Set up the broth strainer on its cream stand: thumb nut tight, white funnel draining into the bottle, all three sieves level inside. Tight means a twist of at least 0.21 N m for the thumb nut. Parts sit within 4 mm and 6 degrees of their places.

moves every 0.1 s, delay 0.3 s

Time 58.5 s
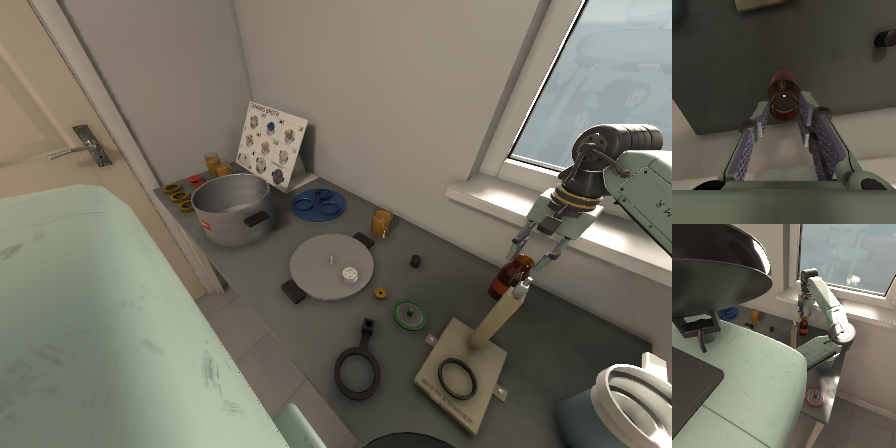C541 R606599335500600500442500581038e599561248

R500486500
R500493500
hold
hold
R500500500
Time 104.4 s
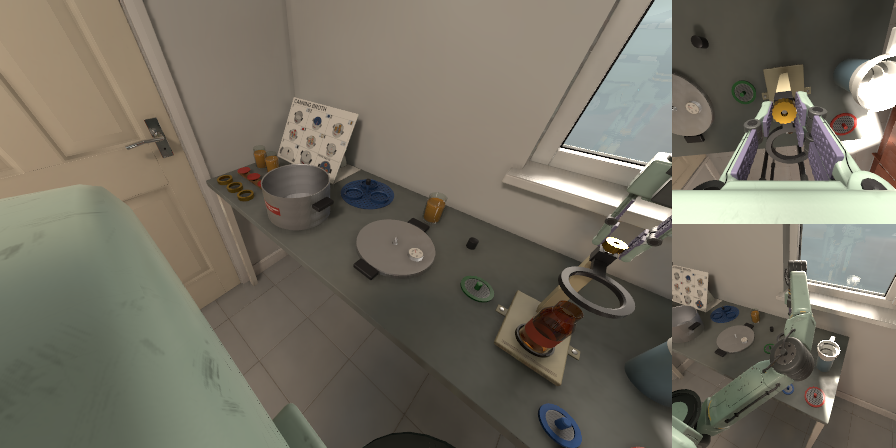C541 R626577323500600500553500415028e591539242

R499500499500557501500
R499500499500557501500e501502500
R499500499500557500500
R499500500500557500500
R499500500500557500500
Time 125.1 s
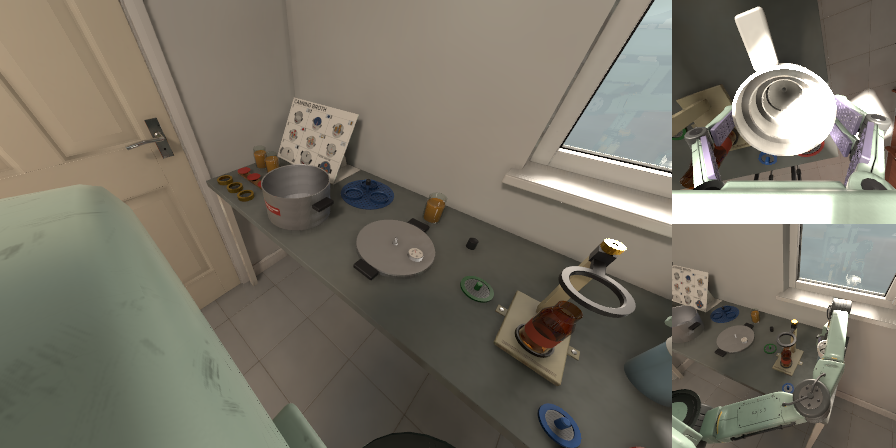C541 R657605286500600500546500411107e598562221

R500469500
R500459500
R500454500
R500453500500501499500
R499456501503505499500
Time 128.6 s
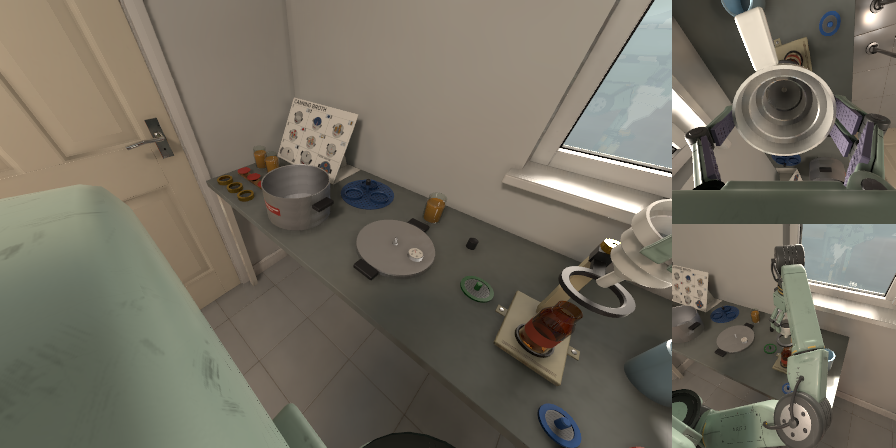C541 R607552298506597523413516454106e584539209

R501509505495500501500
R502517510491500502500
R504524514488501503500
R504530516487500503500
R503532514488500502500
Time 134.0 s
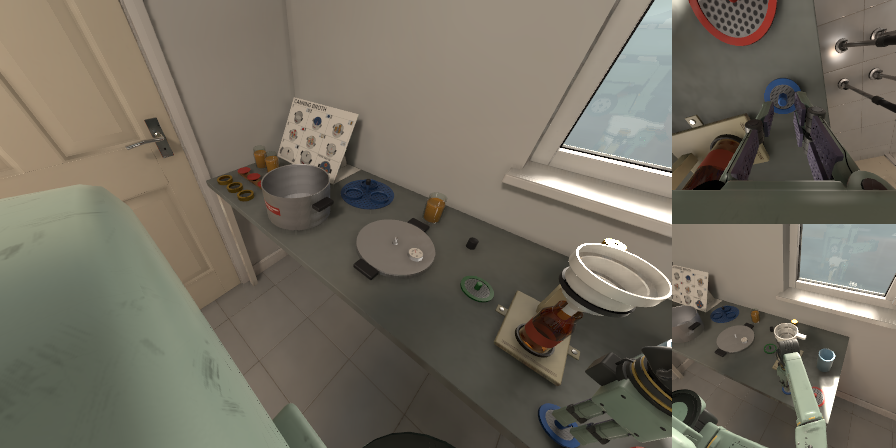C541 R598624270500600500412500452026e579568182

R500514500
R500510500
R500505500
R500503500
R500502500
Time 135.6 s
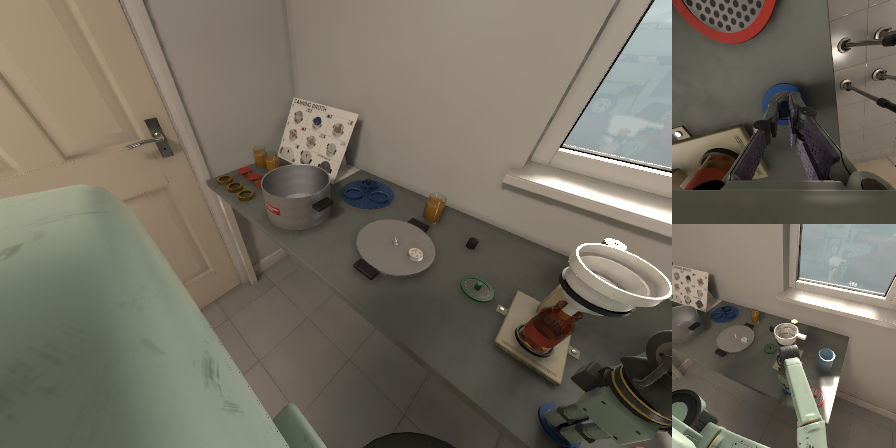C541 R599633270500600500412500452012e580572182

hold
R500492500
R500482500501500500500
R500467500e497489498
R500456500502500500500
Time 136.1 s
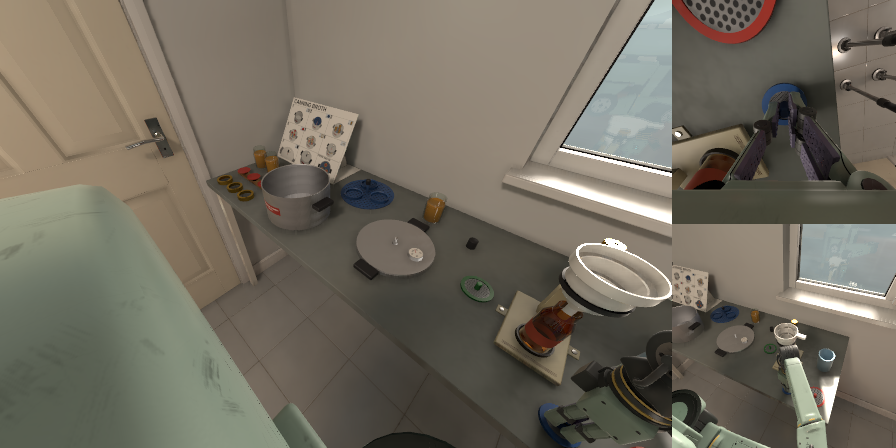C541 R599633270500600500412500452011e580572182

R501447501503500499500
R500445502503500499500
R501442503502500500500
R501443503502500500500e498477507
R501443504503500500500e499479509
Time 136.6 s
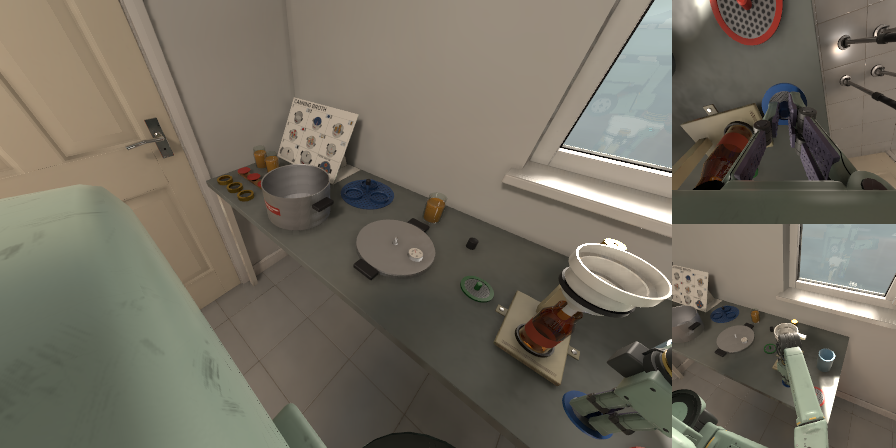C541 R599612270501600504412503452011e578565181

R501444506503500500500
R502442509503500499500
R503445512502500499500
R506452522502500500500e510480528
R509464533e522491539
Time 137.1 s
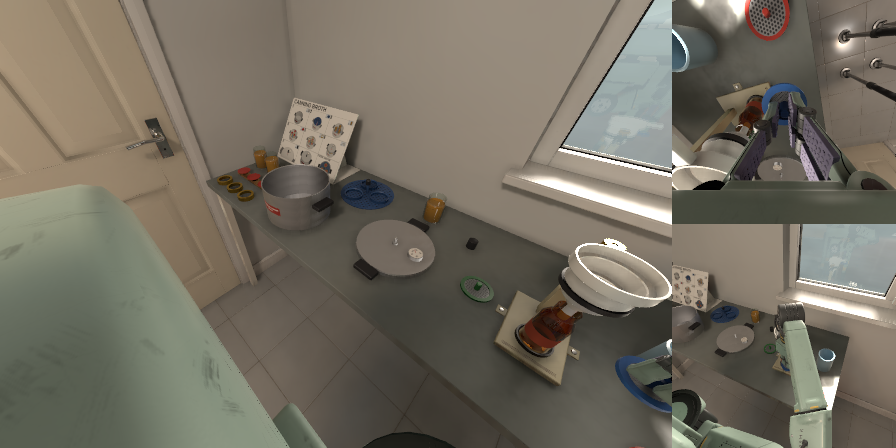C541 R600582273502600509412506453011e577553185

R513480545500500500500e524492547
R514492551498500500500e519487551
R513499551496500500500e515487552
R512503545495500500500
R509507531495500500500
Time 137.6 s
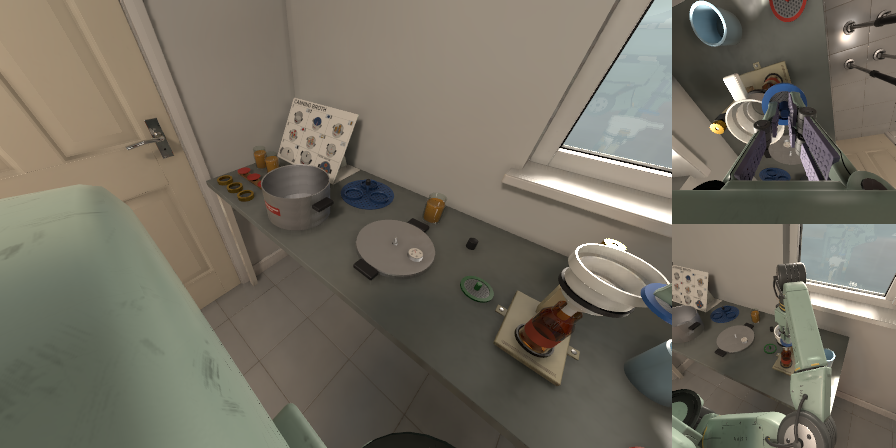C541 R604562289501599510412506453011e583543201

R505509518496500500500
R502509508497500500500
R501506502498500500500
hold
R500501500
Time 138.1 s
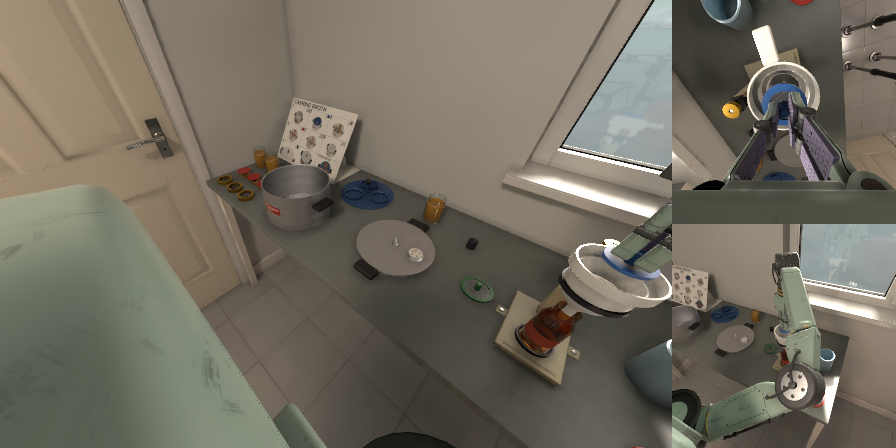C541 R609565305500600502412501452011e589539223

hold
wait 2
R500506500
R500513500
R501522501
R501528501
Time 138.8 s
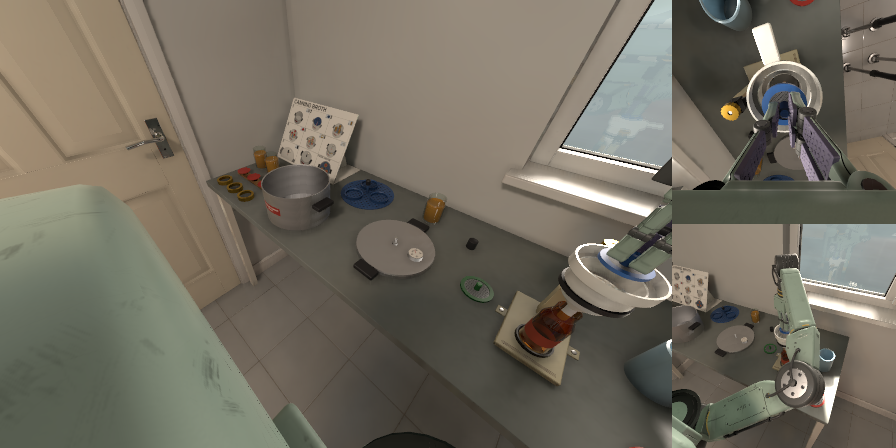C541 R609566306500600500412500452011e589539224

R500529500
R499527499
R500522499
R500517500
R500513501
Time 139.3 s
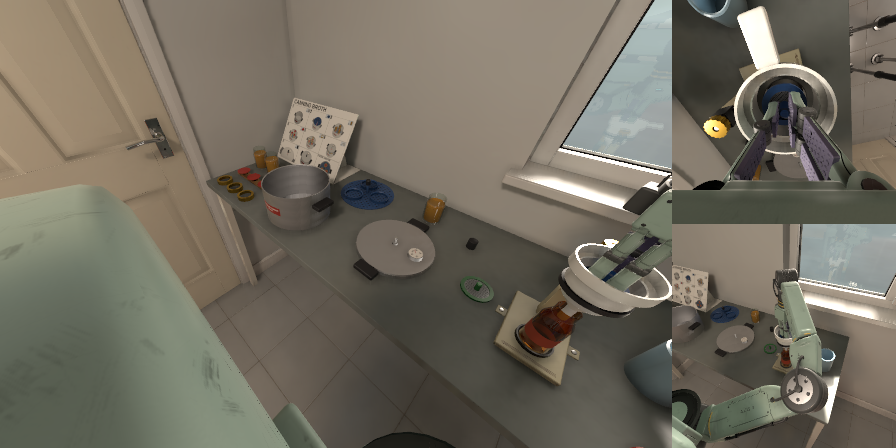C541 R609579306500600500412500452011e591544222

R500510500
R500507500
R500504500
hold
R500501500
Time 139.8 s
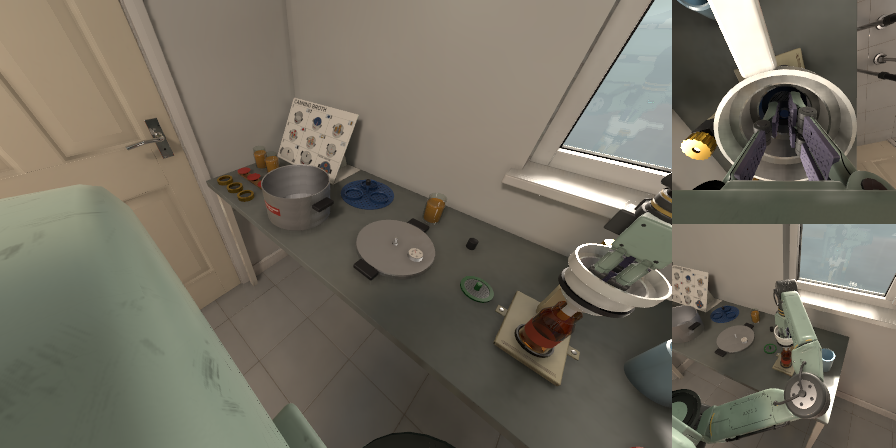C541 R609587306500600500412500452011e592547220

hold
hold
R500501500500500500510
R500501500500500500506
hold
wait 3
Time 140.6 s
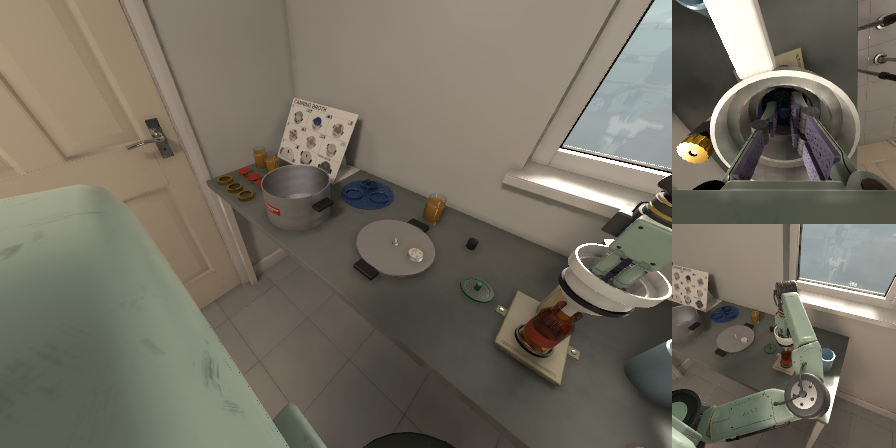C541 R609588306500600500412500452017e592548220

R500493500e500500502
R500484500e499496504
R500469500e496488507
R500457500
R500456500
R500461500
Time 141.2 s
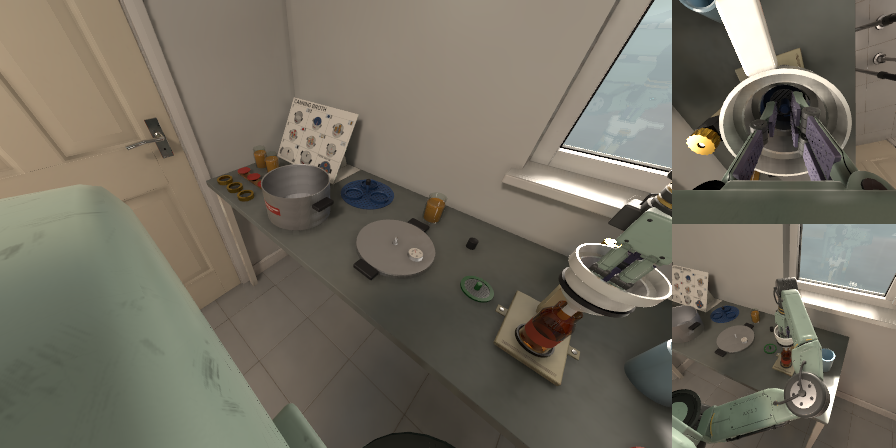C541 R609583306500600500412500452017e592547220

R500472500
R500482500
R500491500
R500495500
hold
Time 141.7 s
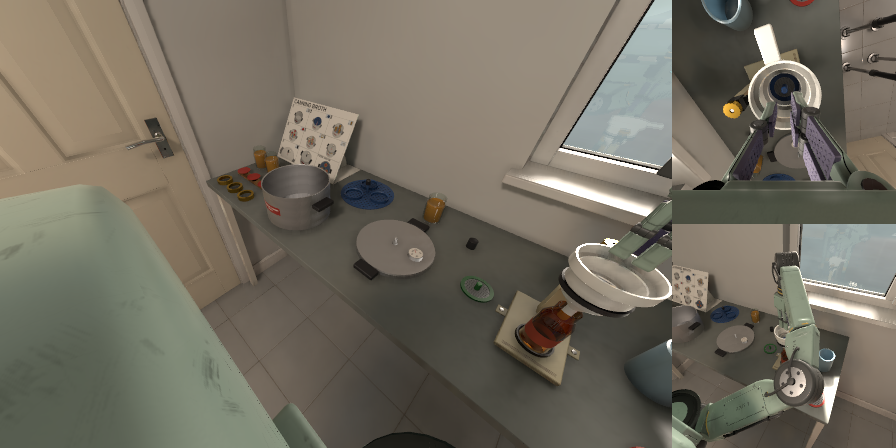C541 R609563306500600500412500452017e589538225

hold
hold
B501501500
B501505500
B500510500
B500516500
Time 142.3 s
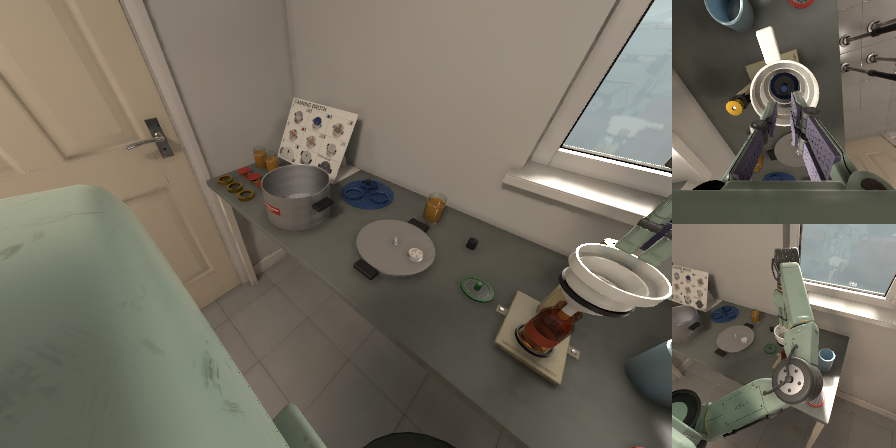C541 R609561306500600500412500452017e588536226

B500522500
B500527499
R500500501 B500531499
B501534500
B501537500
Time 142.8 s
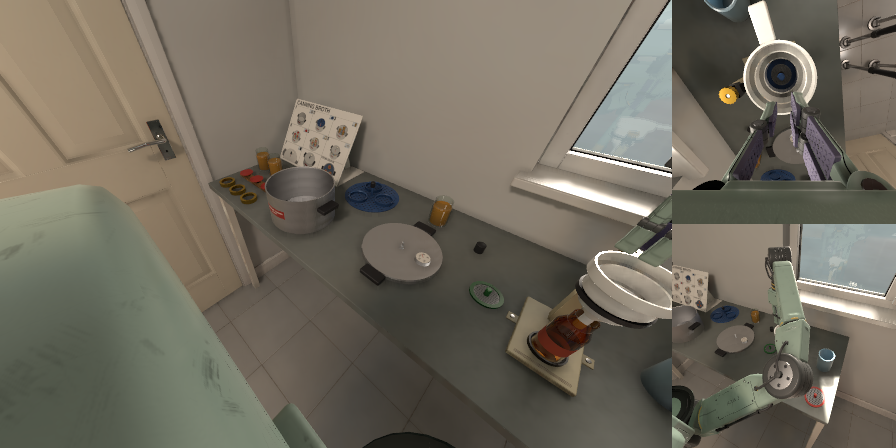C541 R609562306500600500412500452017e589536225

B501540500
B500542499
B500544499
B500544499
B501545500
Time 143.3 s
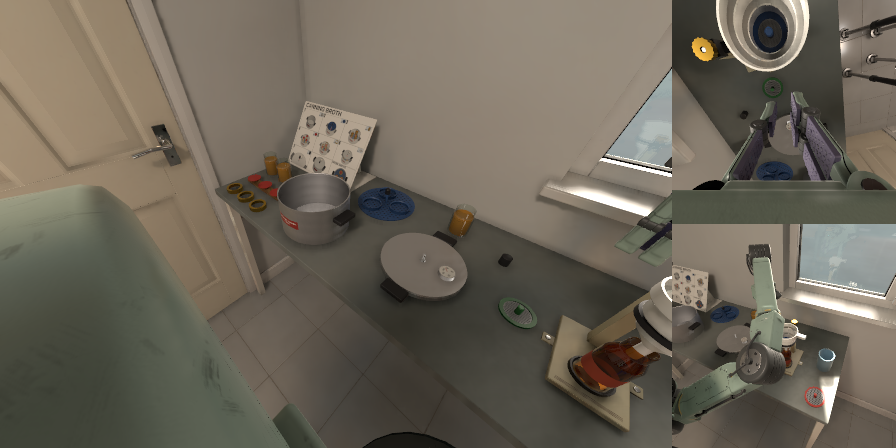C541 R609561306500600500412500452017e589536224

B501543500
B501541500
B500538499
B500534499
B500531499
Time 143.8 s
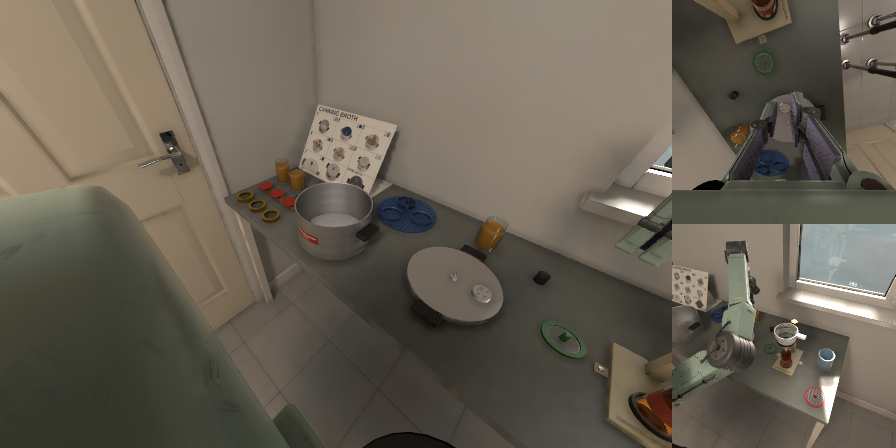C541 R609561306500600500412500452017e589536224

B501526500
B501522500
B500516500
B500511500
hold
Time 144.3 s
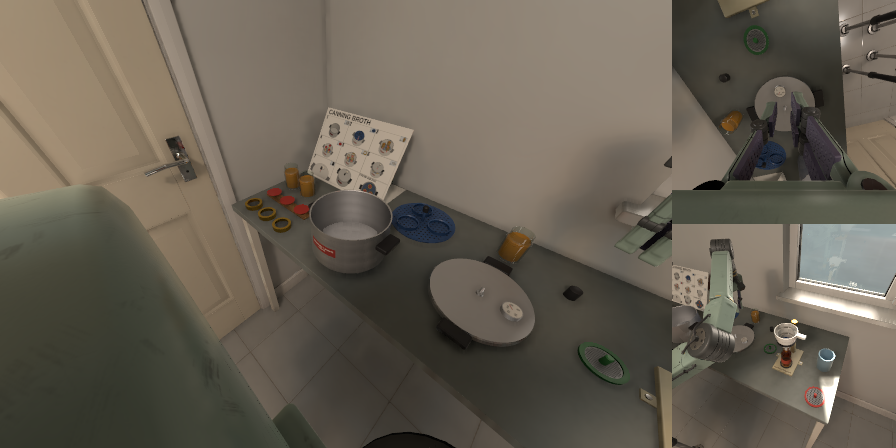C541 R609561306500600500412500452017e589536225

hold
hold
hold
hold
hold
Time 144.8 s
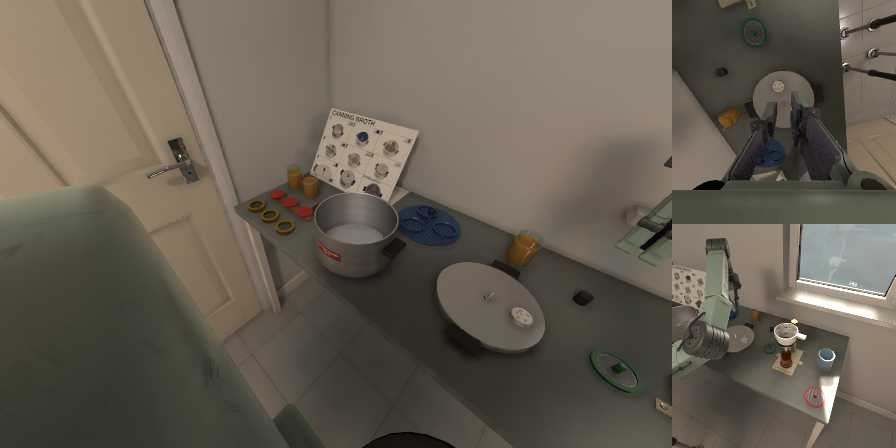C541 R609561306500600500412500452017e588536226

hold
R504506498500498500500
R509513496500496500500
R517525493500493500500
R523535491500491500503
R527542489500489500500
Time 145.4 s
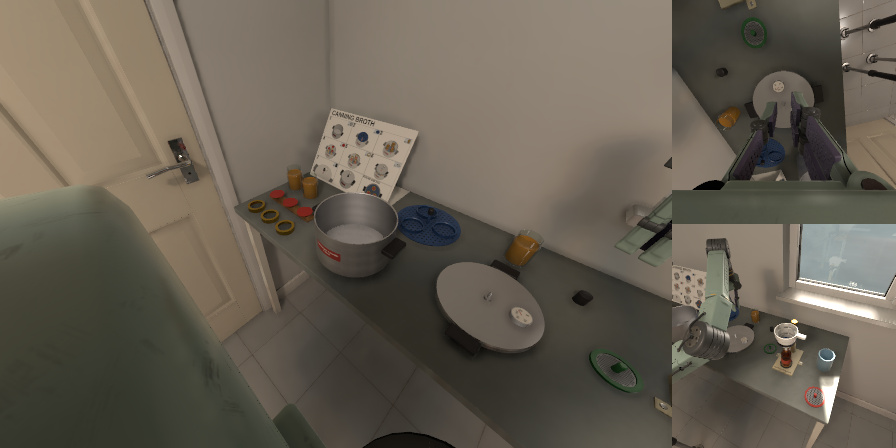C541 R609562306500600500413500451017e588537225

R529544488500488500505
R530546488500487500500
R530545488500487500500
R530546488500488499500
R530546488500488499503e503517491
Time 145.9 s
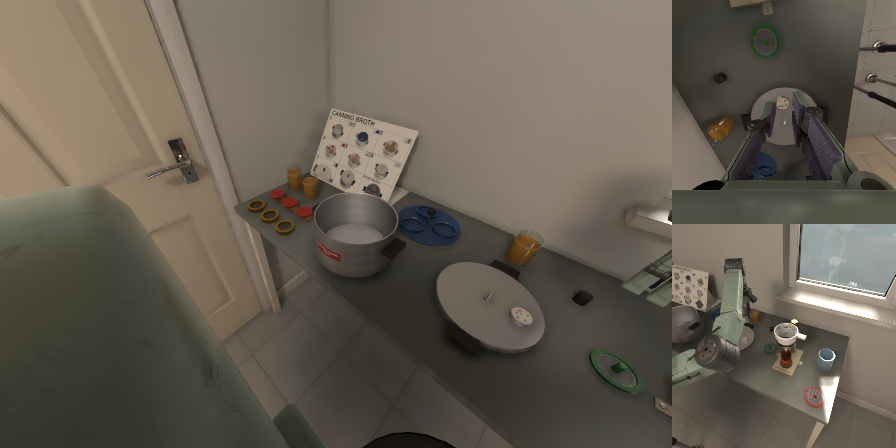C541 R621580301500600500422500437022e593548220

R528545489500488500500e502514493
R527546489500489500500
R520544492500491499500
R514540494500493499500
R508529497
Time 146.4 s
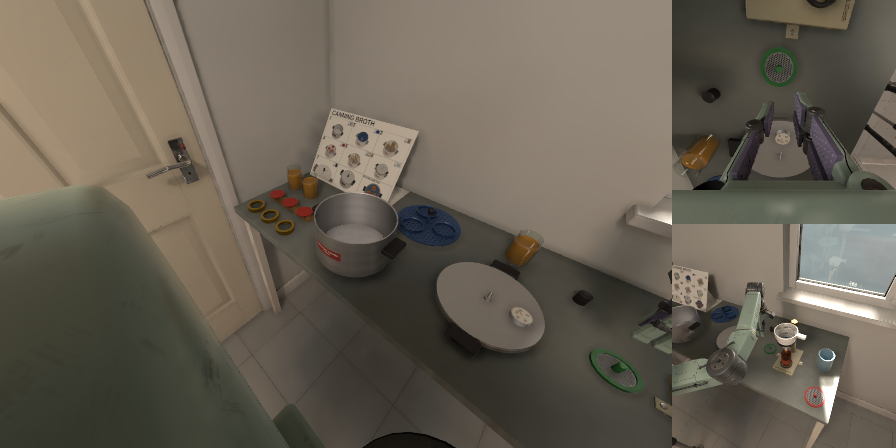C541 R637605294499600500439499421025e596560216

R504519498501498499500
R501511499
R500507500
hold
hold
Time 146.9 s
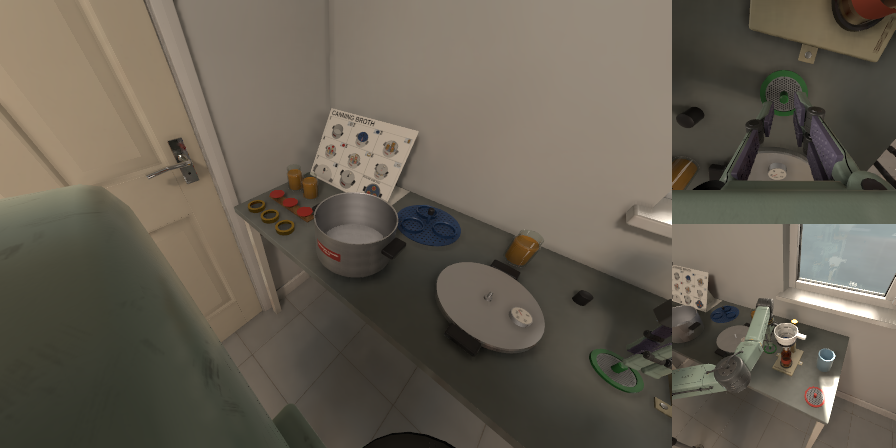C541 R644623292500600500448500415025e597569214

hold
R500504500
R500510501
R500515501
R500516501
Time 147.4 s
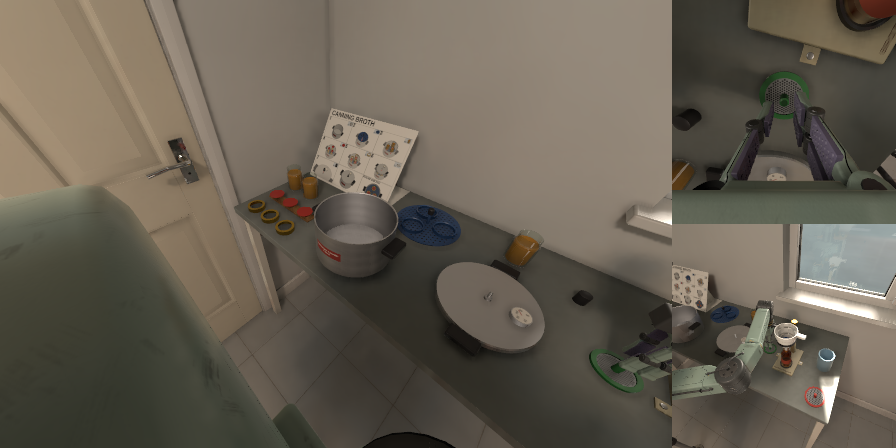C541 R644624292500600500448500415025e597570214

R500514500
R500510500
R500505500
R500503500
hold
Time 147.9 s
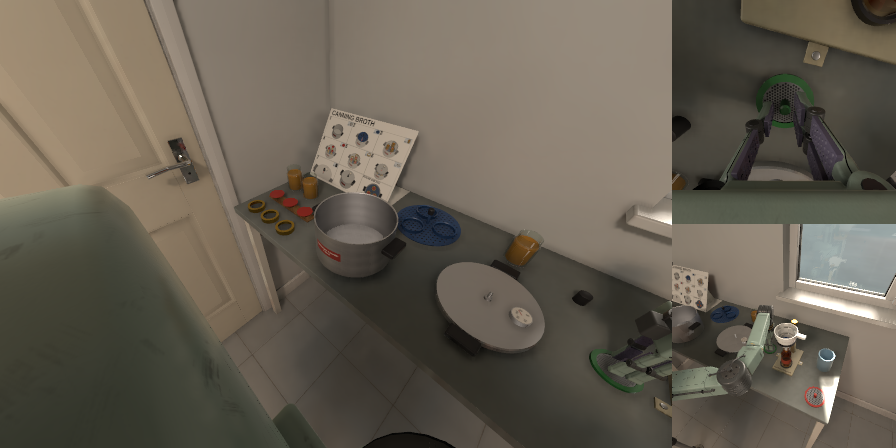C541 R644632292500600500448500415025e598573214

hold
R500500500500500500475
hold
hold
hold
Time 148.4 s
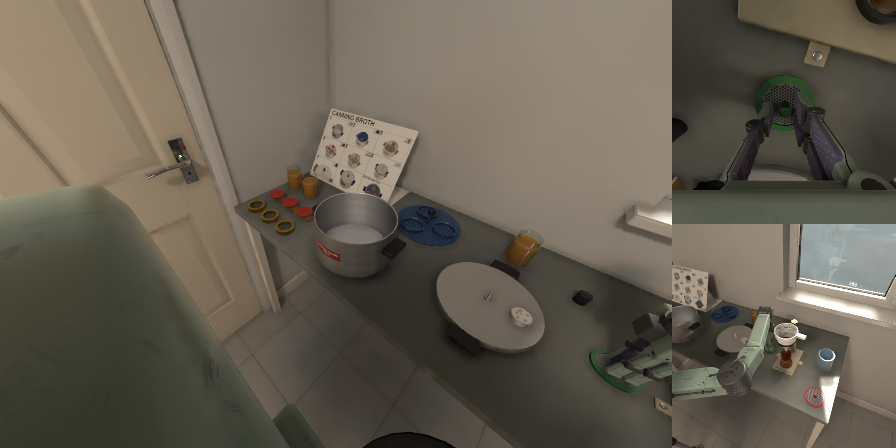C541 R644633292500600500448500415025e598574214

hold
hold
hold
hold
hold
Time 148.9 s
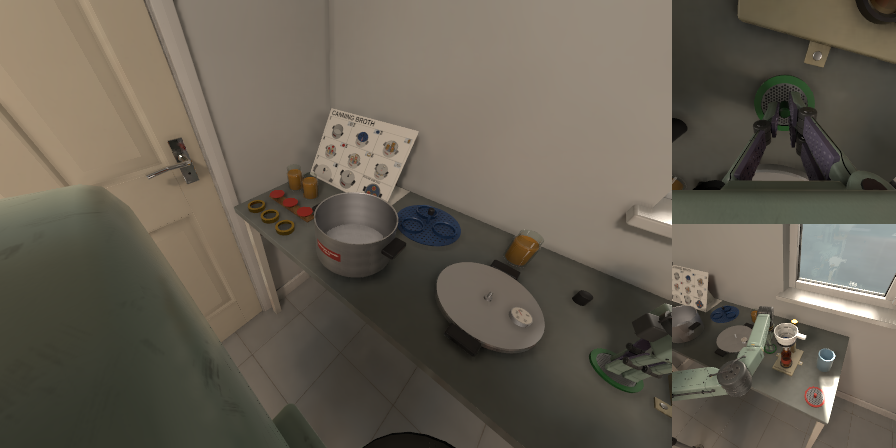C541 R644633292500600500448500415012e598574214

hold
R500492500
R500482500
R500467500
R500456499
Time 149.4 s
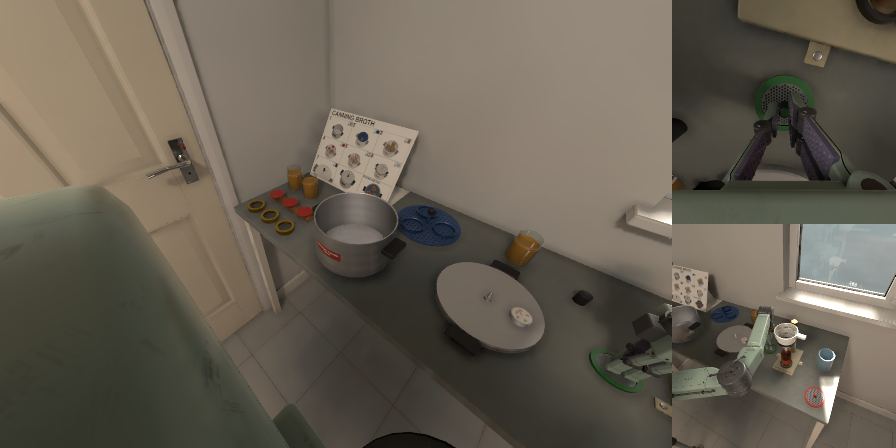C541 R644633292500600500448500415011e598574214

R500447499
R500444499
R501443498
R501443498
R502443497e495476512
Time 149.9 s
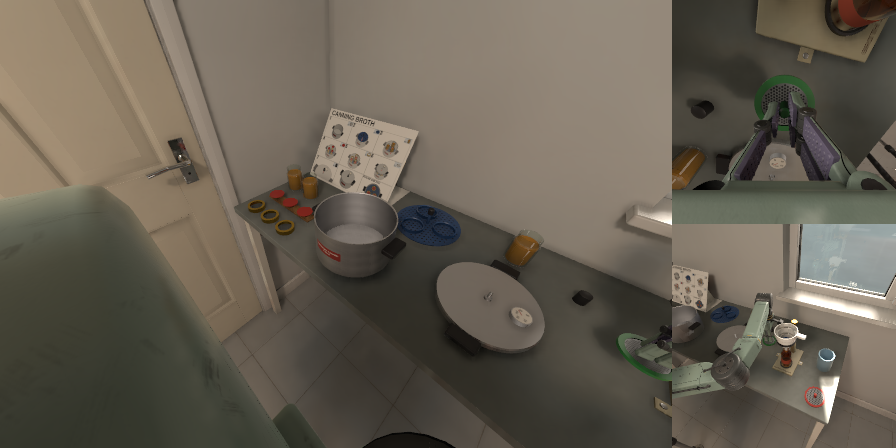C541 R644611292500600500448501415011e597564215

R502443495
R503444492
R505445489
R509453479
R513462469
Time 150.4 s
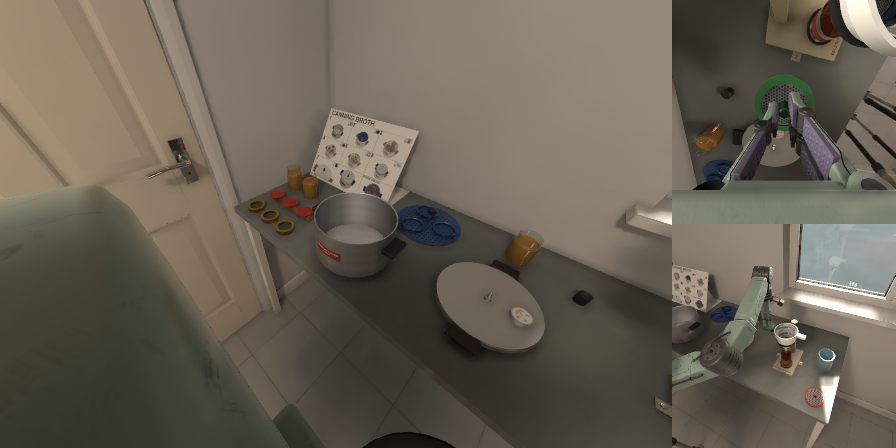C541 R645581290500600501448500415011e594551220

R518476457
R520489451499500500500
R520499451
R518504457
R513508468
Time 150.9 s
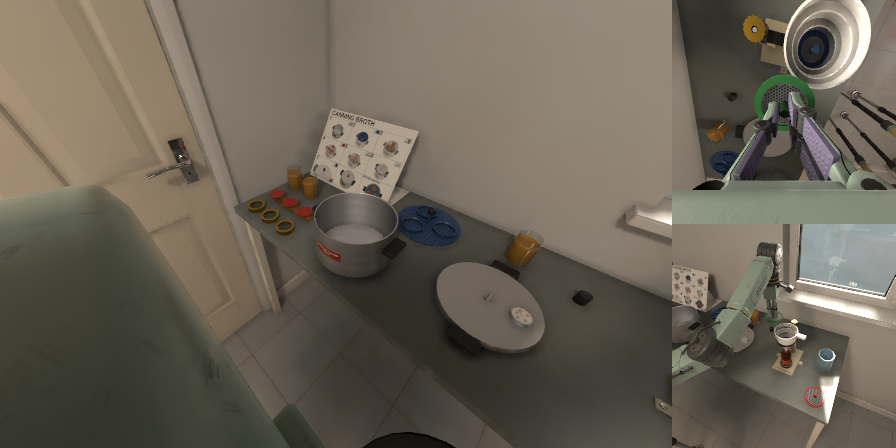C541 R651561274500600501448501415011e590541222

R507510482
R503509492
R502506497
hold
R500501501
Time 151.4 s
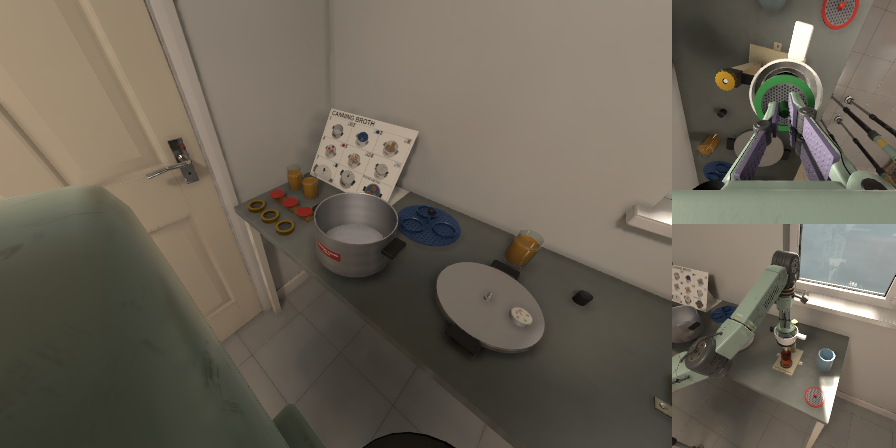C541 R658565257500600500448500415011e588542215

hold
hold
R500506500
R500512500
R500519500
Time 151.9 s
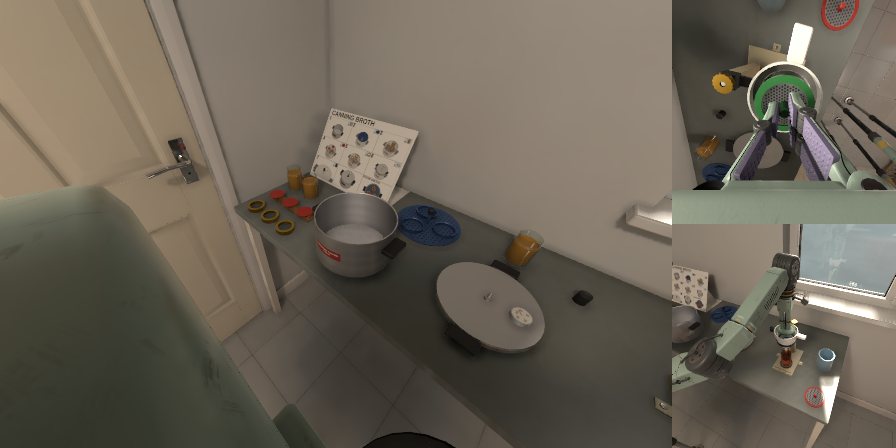C541 R658566257500600500448500415011e588543214

R500522500
R500521500
R500517500
R500513499
R500510499
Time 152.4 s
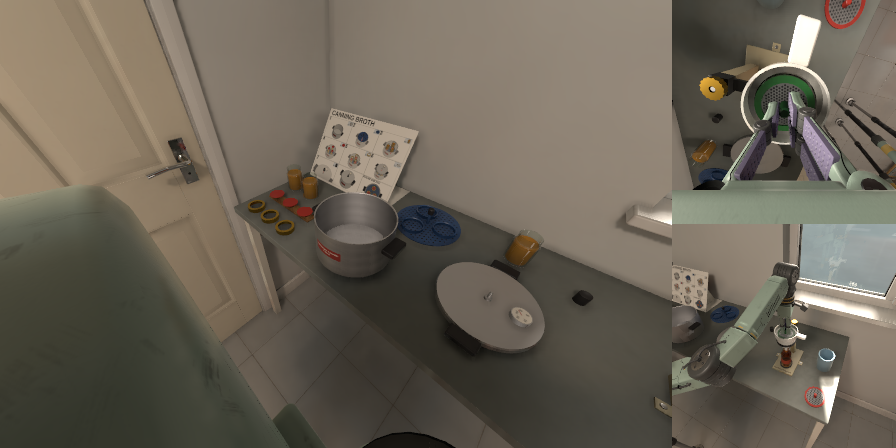C541 R658574257500600500448500415011e589546210

R500507500
R500504501
R500502500
hold
R500501500
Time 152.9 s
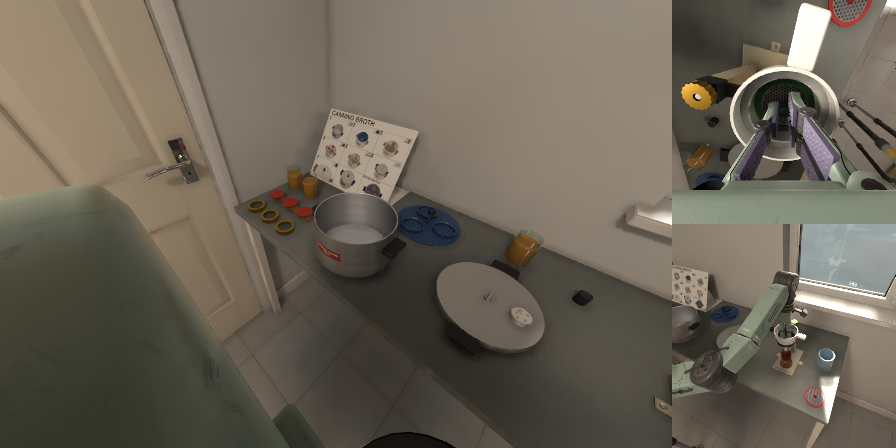C541 R658580257500600500448500415011e589550207

hold
R500501500500500500510
hold
hold
hold
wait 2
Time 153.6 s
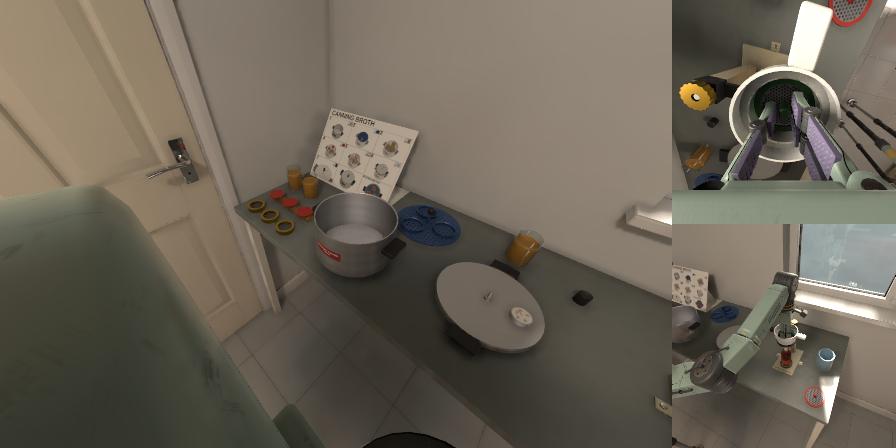C541 R658580257500600500448500415021e589550207

R500492500
R500483500
R501471497
R503464491
R509468474
R515481457500500500503
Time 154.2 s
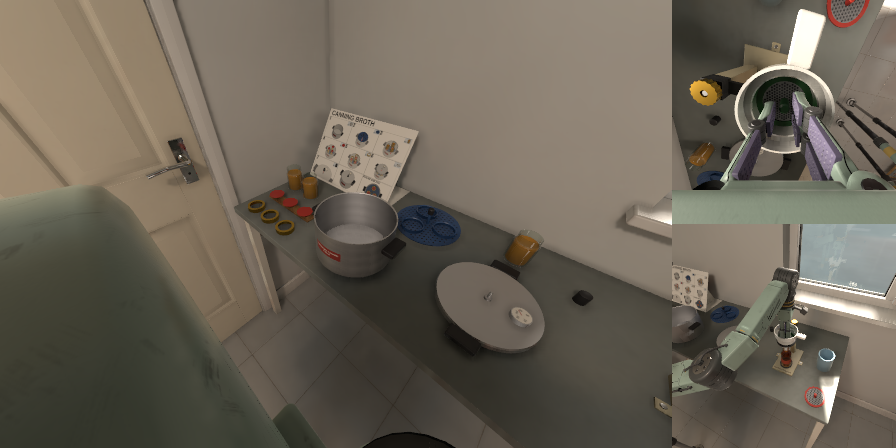C541 R658575257500600500448500415021e589548208

R518494446500500500503
R518501445
R517510446
R517520448
R516529450
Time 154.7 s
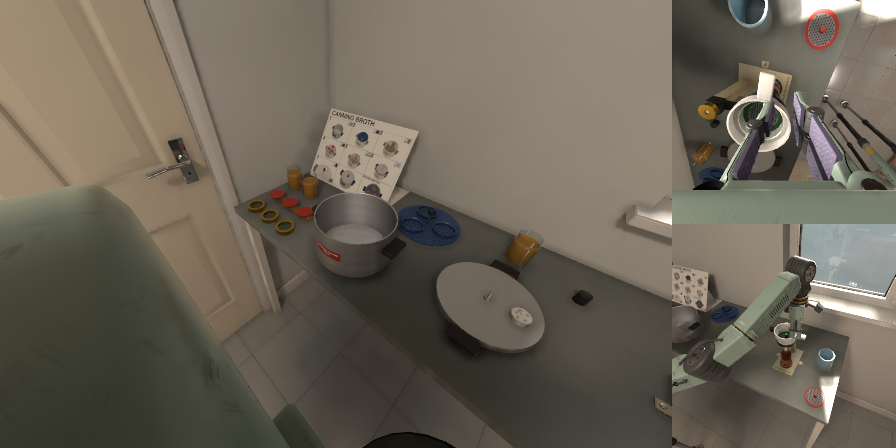C541 R664564238500600500448500415024e587543212

R514535455
R511541463
R509547469
R507551477
R505556482
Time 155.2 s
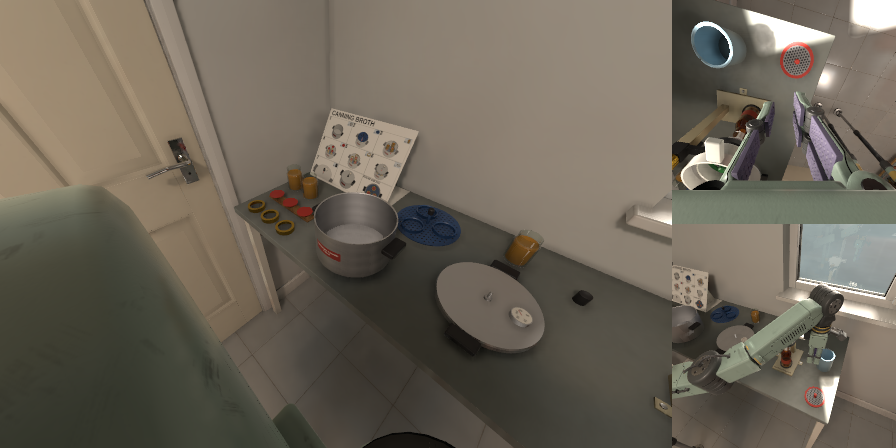C541 R672578213500600500448500414024e588548206

R503557488
R502556492
R501551495
R501544497
R500531498
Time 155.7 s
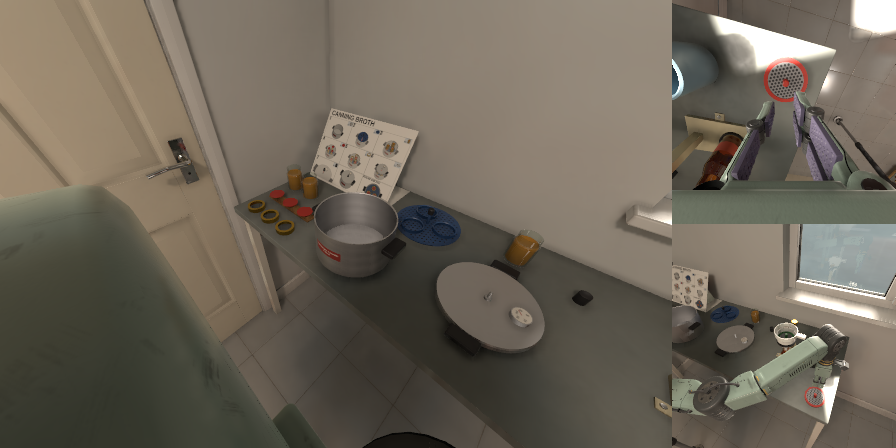C541 R674606202500600500448500414024e587562194

R500521500
R500511500
R500506500
hold
hold
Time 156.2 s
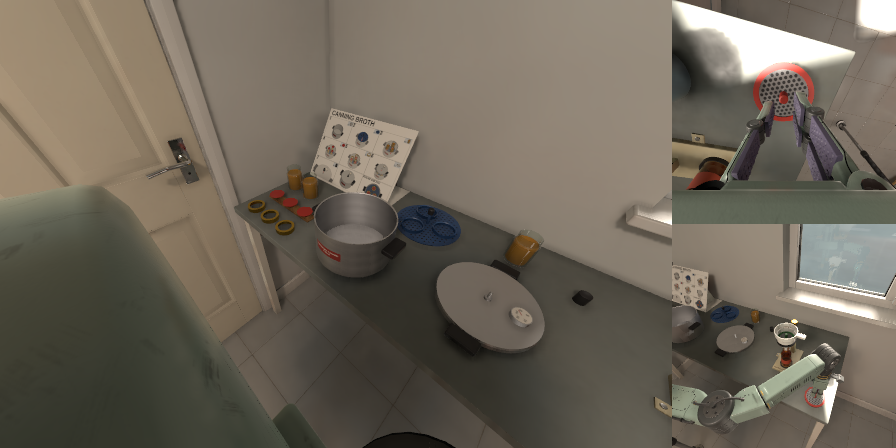C541 R675623201500600500448500414024e586572189

hold
R501504500
R501510500
R501515500
R501516500
R500514500
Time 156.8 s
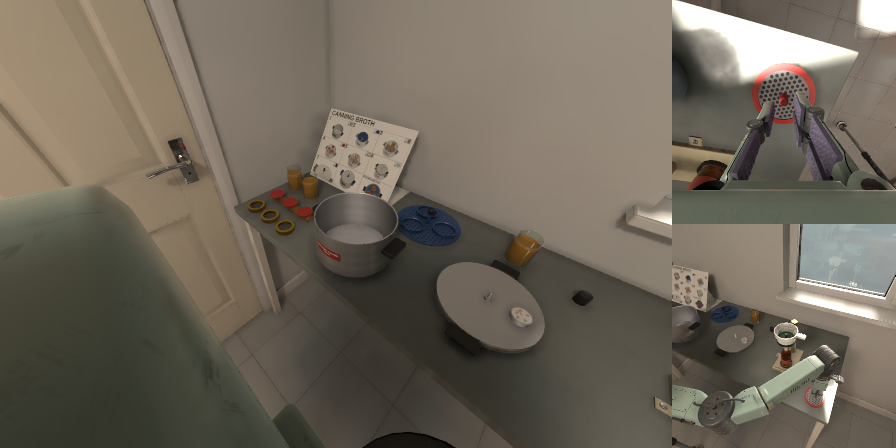C541 R675625201500600500448500414024e586573189

R500510500
R500506500
R500503500
R500502500
hold
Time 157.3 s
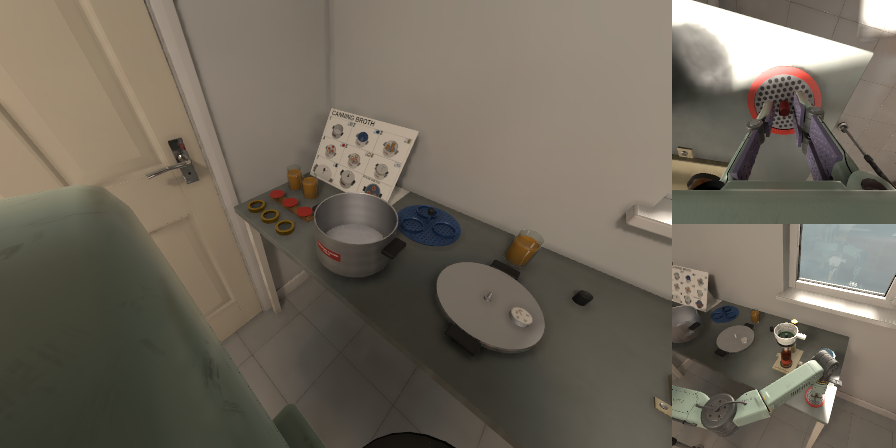C541 R675632201500600500448500415024e586576188

R500500500500500500476
hold
hold
hold
hold
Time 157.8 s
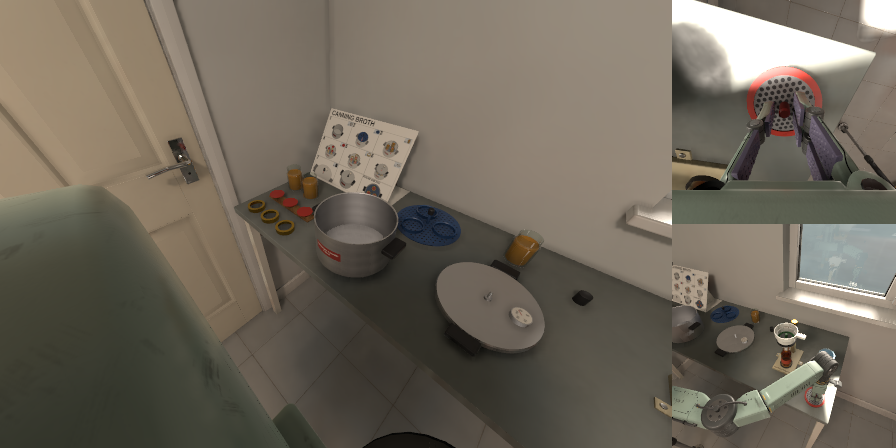C541 R675633201500600500448500415022e586577188

hold
hold
hold
hold
hold
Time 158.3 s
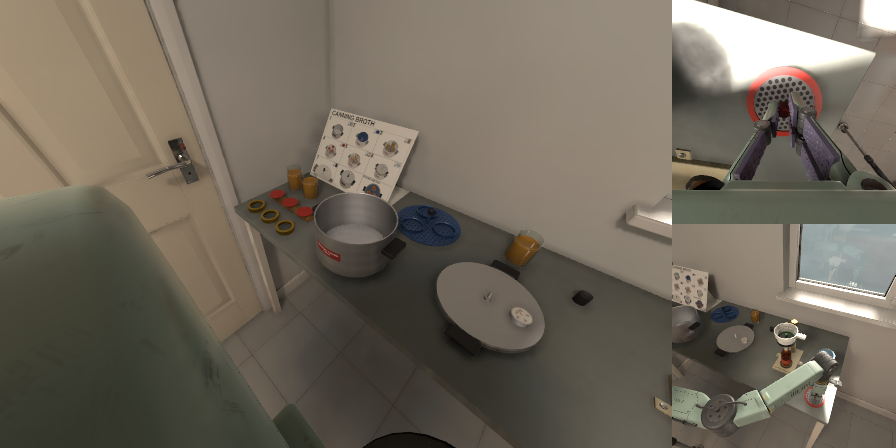C541 R675633201500600500448500415011e586577188

R500492500
R500482500500500499500
R500466501501500498500
R500454501502500498500
R500446502502500498500
R499442504502500498500
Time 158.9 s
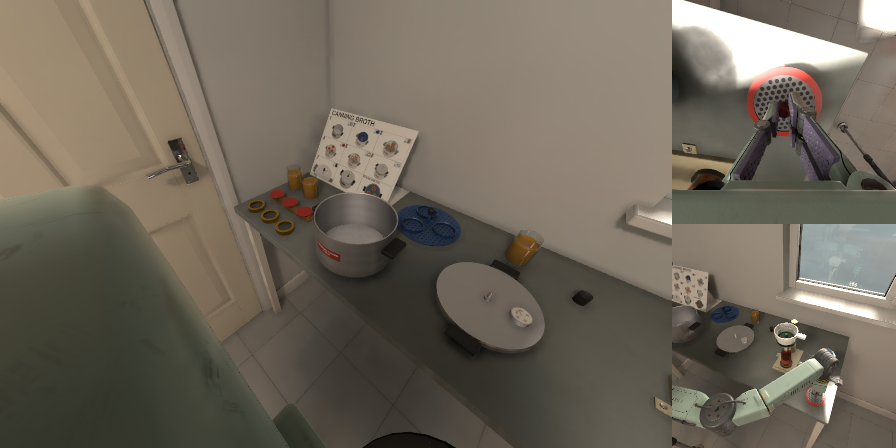C541 R675628201501600500448500415011e586575188

R498442505502500497500
R498442506501500497500
R498443509501500498500
R497443513502500498500
R495445519502500498500
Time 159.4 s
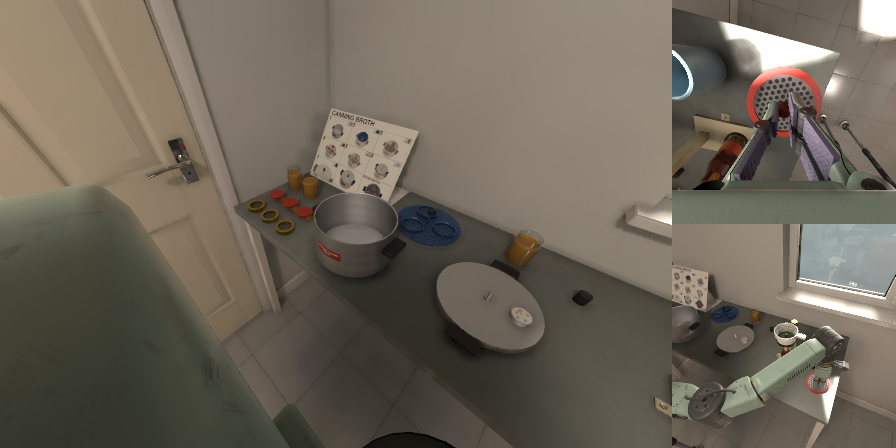C541 R675599203506600504448506415011e584562190

R492450524501500498500
R489459535
R486469544
R484478550
R483484553500500501500
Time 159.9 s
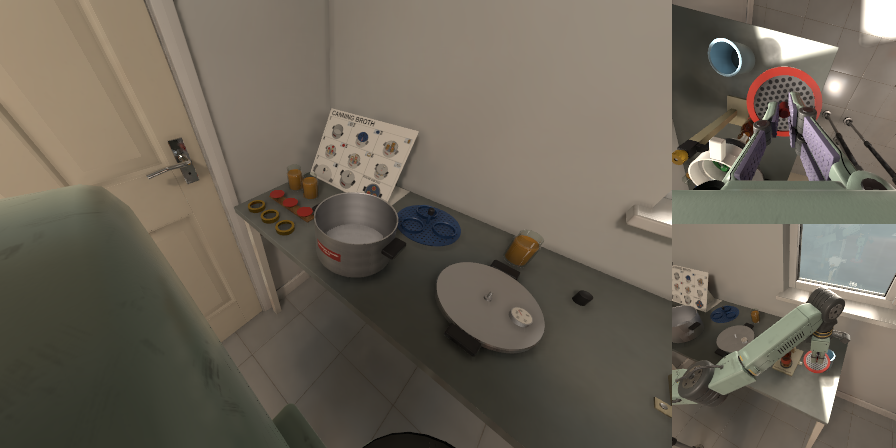C541 R672571212510599506449510415011e584548199

R483489555499500502500
R483492554499500503500
R483498551499500504500
R485504543498500504500
R490509530498500505500
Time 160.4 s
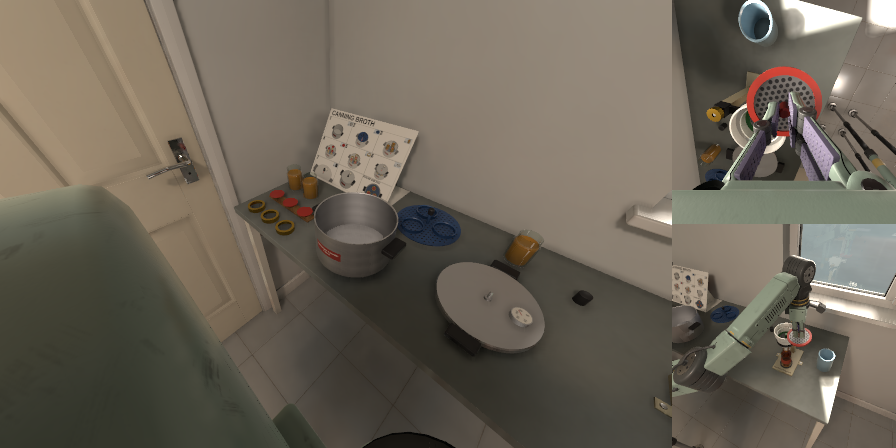C541 R664561240508600504448508415011e584541205

R494511517498500504500
R498510507499500503500
R499507502499500502500
R500504500
hold
